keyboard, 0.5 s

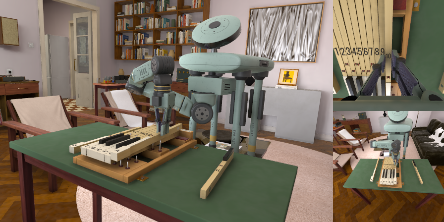R -9 240 901, 2 100 4, 84 0 -54, 14. Base. Camera 1229, 1 18 98, 100 -4 0

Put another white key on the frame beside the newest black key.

> f18 w1 x14
